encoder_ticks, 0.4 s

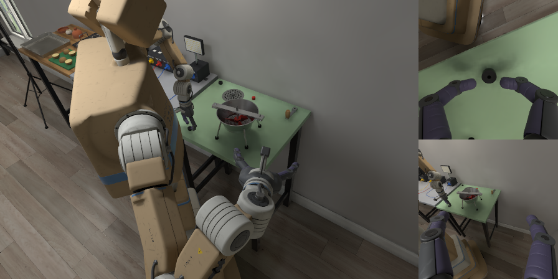R joints -4 57 54 133 -84 34 172, 301 -301 465, 44 80 -41, 84 -53 -12, 126, tips 0 -74 146, 0 74 147. L joints 57 63 -118 109 -36 -31 52, 185 383 24, 0 0 -100, -29 96 0, 35, tips 0 26 130, 0 -26 131. Torso joints 696. Base. Camera 97 -765 1046, 11 70 -70, 96 -25 -10
1999,2698,2657,3559,1093,2435,4008,126,0,-74,146,0,74,147,2693,2760,702,3294,1638,1695,2641,35,0,26,130,0,-26,131,696,0,0,2048

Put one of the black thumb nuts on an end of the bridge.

1999,2698,2658,3560,1093,2436,4009,126,0,-74,146,0,74,147,2677,2730,678,3246,1683,1708,2627,34,0,26,130,0,-26,131,696,0,0,2048
